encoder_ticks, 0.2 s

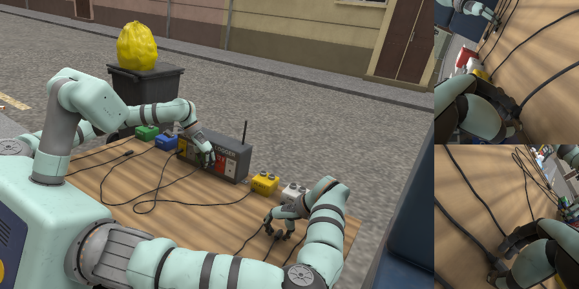R joints 63 95 -35 89 -78 99 66, 527 -383 18, 12 1 -99, -7 100 0, 27, tips 13 20 105, 20 60 105, 5 59 105. L joints 109 38 -61 71 123 -79 -19, 643 -37 54, 23 0 -97, 5 100 1, 8, tips 14 -29 104, 22 -47 106, 4 -51 106. Torso joints 89. Base. Camera -137 -577 575, 76 49 -42, 57 -81 10
2763,3129,1652,3061,1159,3173,2803,27,13,20,105,20,60,105,5,59,105,3288,2476,1352,2855,3452,1153,1832,8,14,-29,104,22,-47,106,4,-51,106,89,0,0,2048

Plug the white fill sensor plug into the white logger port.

2754,3130,1653,3062,1163,3164,2801,19,13,24,105,20,56,105,5,54,105,3287,2478,1350,2861,3450,1155,1836,0,16,-50,96,18,-34,101,4,-38,100,90,0,0,2048
